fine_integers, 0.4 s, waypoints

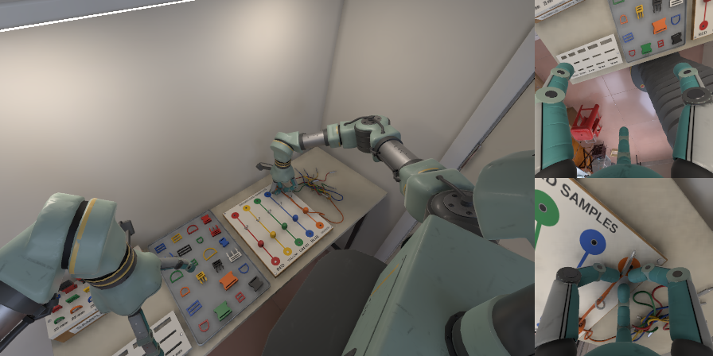R 519 -393 775, 0 0 -100, -8 -100 0, 15, tips 0 -15 132, 13 8 132, -14 8 132. L 405 171 1070, 0 0 -100, 0 -100 0, 142, tips 0 82 147, 71 -41 147, -71 -41 147. Base. Camera 159 149 1537, 43 -54 -73, -78 -62 -1
51928,-39317,77519,-31386,1321,51,1499,0,-1544,13242,1296,793,13233,-1380,781,13226,40457,17117,107044,-31405,0,33,14210,0,8201,14657,7109,-4105,14652,-7109,-4104,14653,0,0,0

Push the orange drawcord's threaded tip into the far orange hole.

51895,-39314,77394,-31388,1335,60,1121,0,-1146,13233,1003,589,13228,-1079,580,13222,40473,17109,107049,-31405,-1,12,14210,0,8201,14656,7109,-4105,14652,-7109,-4104,14653,-17,-7,3
